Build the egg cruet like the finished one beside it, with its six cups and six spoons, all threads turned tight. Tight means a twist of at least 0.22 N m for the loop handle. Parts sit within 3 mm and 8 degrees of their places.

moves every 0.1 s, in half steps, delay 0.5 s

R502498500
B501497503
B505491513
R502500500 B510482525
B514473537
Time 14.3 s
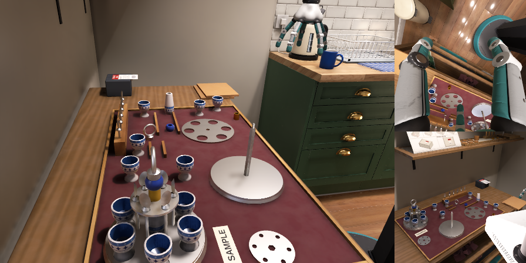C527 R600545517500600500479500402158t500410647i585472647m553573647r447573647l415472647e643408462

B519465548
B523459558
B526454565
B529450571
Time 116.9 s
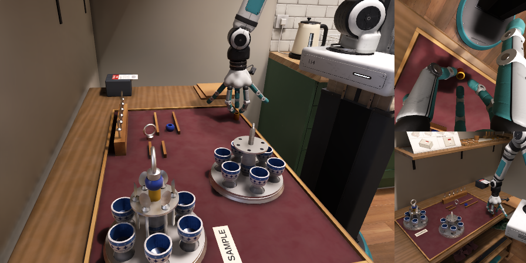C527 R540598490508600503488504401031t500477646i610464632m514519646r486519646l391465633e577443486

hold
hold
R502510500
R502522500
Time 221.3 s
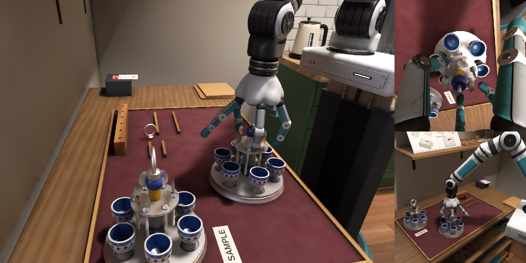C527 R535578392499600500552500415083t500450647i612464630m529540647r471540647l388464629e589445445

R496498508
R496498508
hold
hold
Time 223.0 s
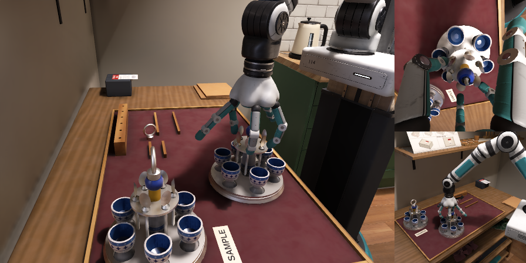C527 R532578389500600500552500415083t500450647i612464630m529540647r471540647l388464629e587448443

R496496508
hold
hold
hold
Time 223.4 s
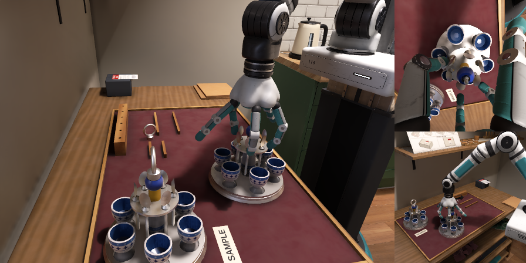C527 R532578389500600500552500415083t500450647i612464630m529540647r471540647l388464629e587448443

R502478502
R502458502500494500500
R504448502500464500500
R506450504500434500500
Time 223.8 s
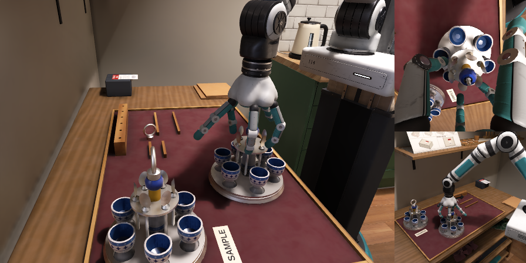C527 R531578390500600500552500415083t500450647i612464630m529540647r471540647l388464629e586448443

R510464514500416500500
R515482524500408500500
R513500528498406500500
R511514528498410500500
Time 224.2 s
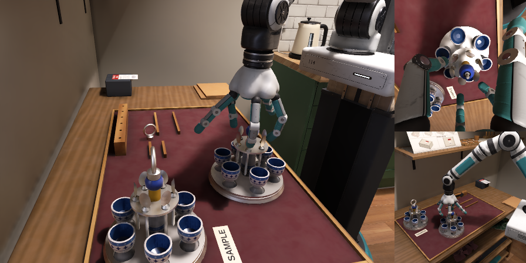C527 R531572390500600500557500417083t500450647i612464630m529540647r471540647l388464629e588446445

R508524520500424500500
R504528512500444500500
R502526508500470500500
R502522504500490500500
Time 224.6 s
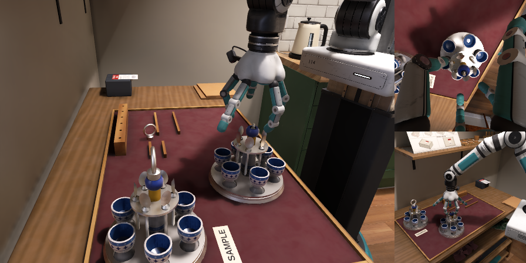C527 R534566393500600500597500477084t500450647i612464630m529540647r471540647l388464629e592441449

R502522502
R502520502
R502516502
R502510502
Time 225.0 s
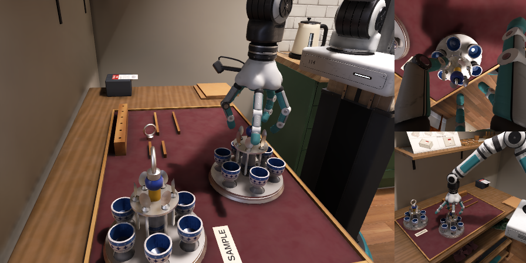C527 R534572396500600500598500519084t500450647i612464630m529540647r471540647l388464629e591442449

R500504504
R500500504
hold
hold
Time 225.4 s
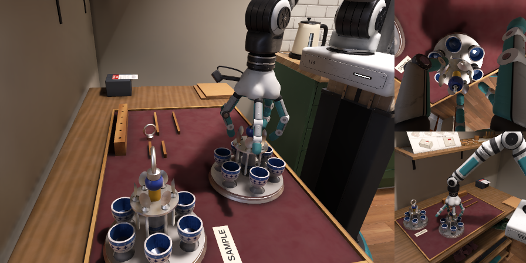C527 R535577396501600500598499520084t500450647i612464630m529540647r471540647l388464629e589444447

R504498500
R506498498
R506498500500500502500
R506496504
hold
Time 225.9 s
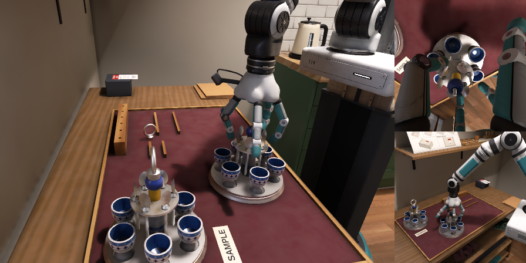C527 R535578396501600500598499520084t500450647i612464630m529540647r471540647l388464629e589444447

R502498504
hold
hold
R498498502
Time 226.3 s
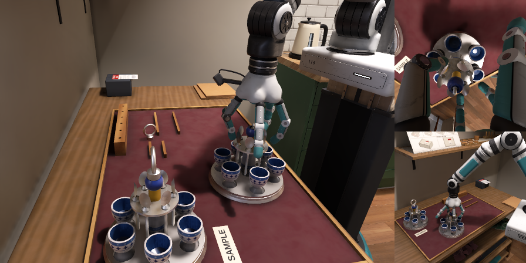C527 R536578396500600500598500520084t500450647i612464630m529540647r471540647l388464629e589444447

R494498500
R494498502
R498498502
hold
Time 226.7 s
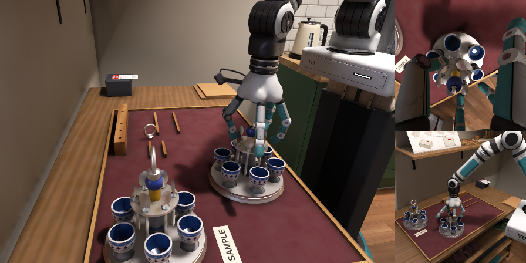C527 R536578396500600500598500520084t500450647i612464630m529540647r471540647l388464629e589444447

hold
hold
R504498502
R506498502
